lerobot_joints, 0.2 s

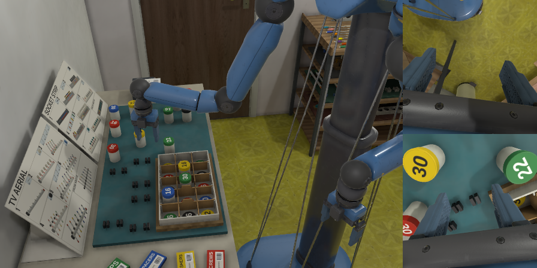R joints 45 15 86 0 -101 -88, 397 -530 104, 0 1 -100, -69 73 1, 62. L joints -3 -45 138 0 -93 0, 169 211 117, 0 0 -100, 5 100 0, 94. Torso joints 831. Base. Camera 885 563 1042, -44 -65 -62, -81 58 -3
{"right_j1.pos": 44.8, "right_j2.pos": 15.0, "right_j3.pos": 85.9, "right_j4.pos": 0.1, "right_j5.pos": -101.4, "right_j6.pos": -88.2, "right_grip.pos": 66, "left_j1.pos": -2.9, "left_j2.pos": -44.7, "left_j3.pos": 137.7, "left_j4.pos": 0.1, "left_j5.pos": -93.1, "left_j6.pos": -0.1, "left_grip.pos": 100, "t1.pos": 830.7, "forward.pos": 0.0, "left.pos": 0.0, "turn_left.pos": 0.0}

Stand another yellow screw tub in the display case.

{"right_j1.pos": 49.1, "right_j2.pos": 20.9, "right_j3.pos": 77.5, "right_j4.pos": 0.2, "right_j5.pos": -98.4, "right_j6.pos": -78.5, "right_grip.pos": 66, "left_j1.pos": -2.8, "left_j2.pos": -44.8, "left_j3.pos": 137.7, "left_j4.pos": 0.1, "left_j5.pos": -93.1, "left_j6.pos": -0.3, "left_grip.pos": 100, "t1.pos": 830.7, "forward.pos": -0.2, "left.pos": 0.0, "turn_left.pos": 0.0}
